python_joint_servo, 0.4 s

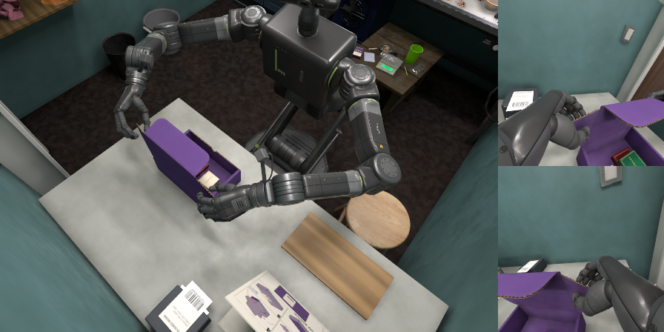R joints 84 47 -53 93 74 -50 65, 650 -146 1047, 20 76 -61, 98 -15 14, 21, tips 16 31 123, 21 66 125, 4 69 124, -12 72 122, -27 74 109. L joints 92 46 -64 80 101 -47 38, 656 143 1049, 3 -79 -62, -99 7 -13, 21, tips 16 -32 123, 21 -67 125, 4 -69 125, -13 -72 122, -27 -74 109. Torso joints 189. Base. Camera 865 449 1804, -39 -32 -86, -67 74 2
right.servo_j([1.471, 0.821, -0.933, 1.624, 1.286, -0.876, 1.136])
right.gripper.move(0.021)
right.move_thumb(0.016, 0.031, 0.123)
right.move_index(0.021, 0.066, 0.125)
right.move_middle(0.004, 0.069, 0.124)
right.move_ring(-0.012, 0.072, 0.122)
right.move_little(-0.027, 0.074, 0.109)
left.servo_j([1.613, 0.803, -1.113, 1.404, 1.760, -0.821, 0.671])
left.gripper.move(0.021)
left.move_thumb(0.016, -0.032, 0.123)
left.move_index(0.021, -0.067, 0.125)
left.move_middle(0.004, -0.069, 0.125)
left.move_ring(-0.013, -0.072, 0.122)
left.move_little(-0.027, -0.074, 0.109)
torso.move(0.189)
base.move(0.000, 0.000, 0.000)

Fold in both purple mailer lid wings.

right.servo_j([1.473, 0.820, -0.932, 1.621, 1.290, -0.878, 1.133])
right.gripper.move(0.033)
right.move_thumb(0.015, 0.022, 0.124)
right.move_index(0.021, 0.071, 0.125)
right.move_middle(0.004, 0.071, 0.125)
right.move_little(-0.027, 0.073, 0.109)
left.servo_j([1.613, 0.802, -1.113, 1.404, 1.759, -0.820, 0.672])
left.gripper.move(0.032)
left.move_thumb(0.015, -0.023, 0.124)
left.move_index(0.021, -0.071, 0.125)
left.move_middle(0.004, -0.071, 0.125)
left.move_ring(-0.013, -0.071, 0.122)
left.move_little(-0.027, -0.073, 0.109)
